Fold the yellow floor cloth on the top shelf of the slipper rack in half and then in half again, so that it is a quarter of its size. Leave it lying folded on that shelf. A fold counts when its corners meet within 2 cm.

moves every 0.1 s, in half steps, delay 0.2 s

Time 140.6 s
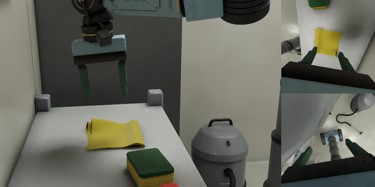C518 R550511581500600499561500579110e598471637 L479566449509600500400509497069e545508425

L506468498500500508536
L508462496500500510500
L506464498500500510500
L502474500500500508500
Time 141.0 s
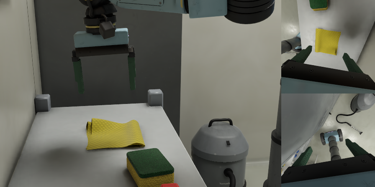C518 R550511581500600499561500579110e598471637 L480561449505600500400505497109e547508424

L500486500
L500494500
hold
hold
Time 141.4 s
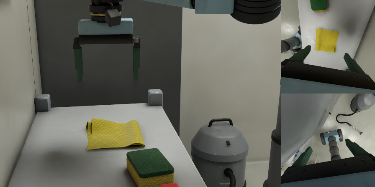C518 R550511581500600499561500579110e598471637 L480556449500600500400500497109e550508422

hold
L496512504500500500481
L492526506500498500460
L490538508500494500460
L490546510500492500460
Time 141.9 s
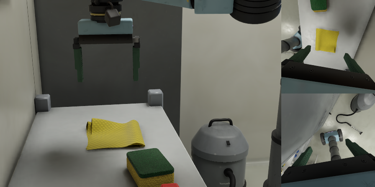C518 R550511581500600499561500579110e598471637 L480557449500600500400500497105e550508422

L489548514500492500463
L487548514500490500461
L487548514500490500500e487512518
L487546514500490500482
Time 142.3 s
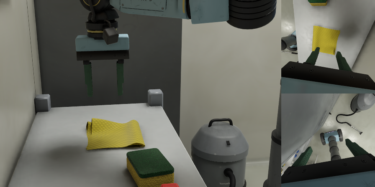C518 R550511581500600499561500579110e598471637 L477567452501600500400501491041e547512426

L490542512500490502500
L491540514500492502500
L496530512500496500500
L498520508500498500500
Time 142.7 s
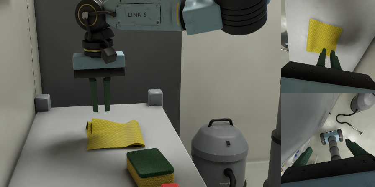C518 R550511581500600499561500579110e598470637 L475577455501600500401501483015e545515431

L498518508
L500520510
L502518512
L502514512
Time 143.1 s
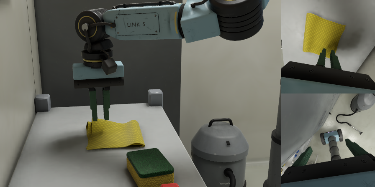C518 R550511581500600499561500579110e598470637 L474582457501600500402501482015e544518433

L502510512
L502504512
L501502514
L504500512
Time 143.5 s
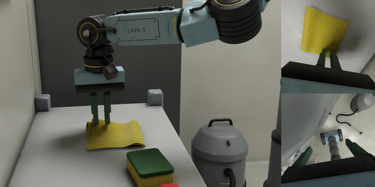C518 R550511581500600499561500579110e598470637 L474585459501600500402501482015e544519434

L502500506
hold
hold
L502482500
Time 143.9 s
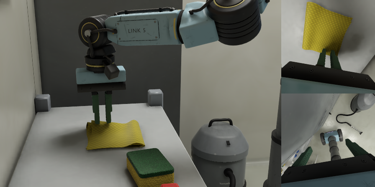C518 R550511581500600499561500579110e598470637 L475585461500600500402500482015e544519435

L500466500
L498468500500508498500
L500482502500518494503
L498488504498526490500
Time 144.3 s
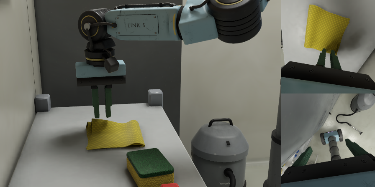C518 R550511581500600499561500579110e598470637 L475580461501600500401501484015e543518434

L498488504496532488500
L498490504494534488500
L500490502493534486500
L500492502493534486500
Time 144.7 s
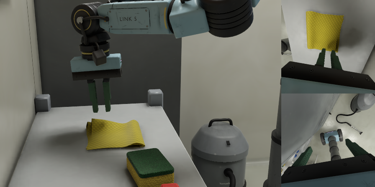C518 R550511581500600499561500579110e598470637 L474578462509600496401509507018e538515435

L498494502493534486503
L498496502493534486500
L498496502491532486500
L498498502491532486500
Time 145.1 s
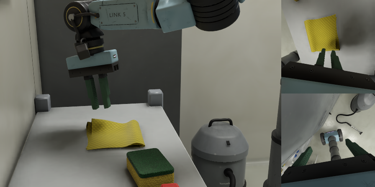C518 R550511581500600499561500579110e598470637 L474576463518598487407521532021e532513439

L500498504491534486500
L500498502491532486500
L498500502491532486500
L498500502491532486503
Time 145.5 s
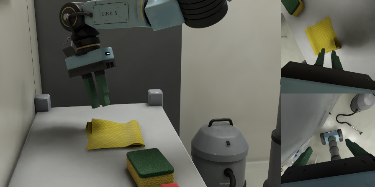C518 R550511581500600499561500579110e598470637 L474576463523594476419532549021e528512443

L498500502491532486500
L496502500488532488500
L498502500488532488500
L498502500489532486500
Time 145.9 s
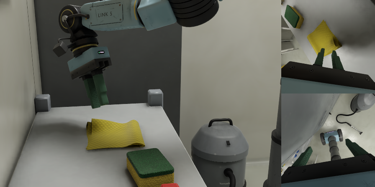C518 R550511581500600499561500579110e598470637 L473576463525589461440546565024e524512449

L498504500489532486500
L496506502486532487500
L496506500486532489500
L498508500488530490500
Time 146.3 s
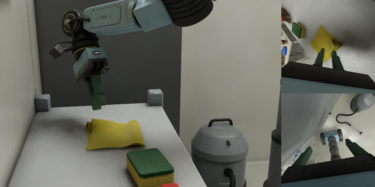C518 R550511581500600499561500579110e598470637 L473577464523582447462558573024e522513454

L498508498488526492500
L498508498490520494500
L500508498494514496500
L500504500496508498500
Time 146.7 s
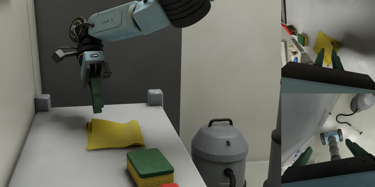C518 R550511581500600499561500579110e598470637 L472578463517576437480565573024e521514456

hold
L500500500
hold
L500502500
L500506502
L500510504
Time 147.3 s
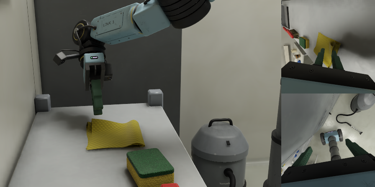C518 R550511581500600499561500579110e598470637 L472579463515574434484567572024e521514457

L500512500
L500512494
L502512488
L505508486
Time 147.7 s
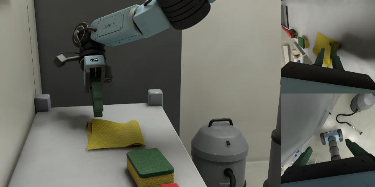C518 R550511581500600499561500579110e598470637 L472581463515574434484567572024e522515458

L503506486
L500504488
L500502492
L502500496
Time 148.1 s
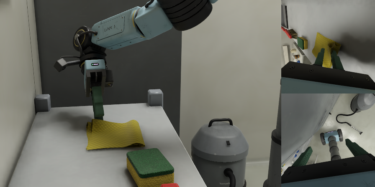C518 R550511581500600499561500579110e598470637 L473583461515574434484567572024e522515457

L502500498
hold
hold
L500504504500500500492
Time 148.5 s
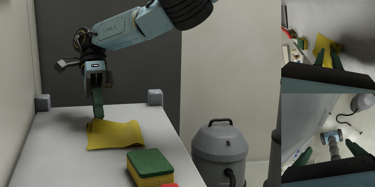C518 R550511581500600499561500579110e598470637 L473583460515574434484567572024e523515456

L498506506500500500484
L498508506
L498506506500500500492
L498506508
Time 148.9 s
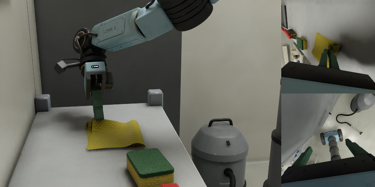C518 R550511581500600499561500579110e598470637 L473584460515574434484567572007e522516457

L498506506
L500504504
hold
hold
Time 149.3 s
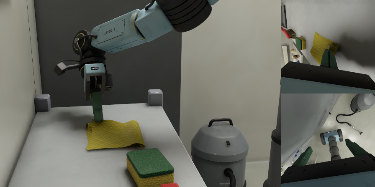C518 R550511581500600499561500579110e598470637 L473585462515574434484567572002e522516459

L500498500
hold
L500498502
L500498502
hold
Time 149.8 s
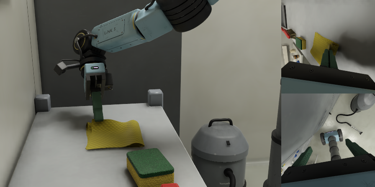C518 R550511581500600499561500579110e598470637 L473585462515574434484567572002e522516459

hold
L502492498
L502482496
L504476494
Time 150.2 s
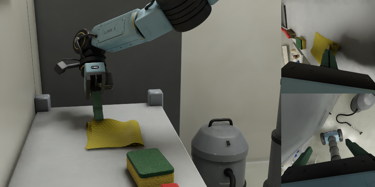C518 R550511581500600499561500579110e598470637 L473584462515574434484567572002e522516458

L506474496
L506476500
L506480502
L504486504
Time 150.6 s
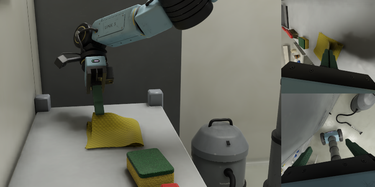C518 R550511581500600499561500579110e598470637 L474579461514574434484567572002e522514455

L502492508
L500498512
L500500510
L502500506
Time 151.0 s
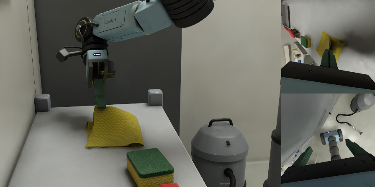C518 R550511581500600499561500579110e598470637 L474576463515574434484567572002e522514454

hold
hold
hold
hold
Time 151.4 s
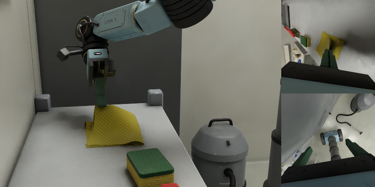C518 R550511581500600499561500579110e598470637 L475577464515574434484567572002e522514455

L498504500
L498510502
L498514506
L496514506
L496516506
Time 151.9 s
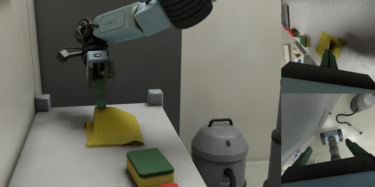C518 R550511581500600499561500579110e598470637 L474578464515574434484567572002e522515456

L496516506
L496516504
L496516504
L496512504
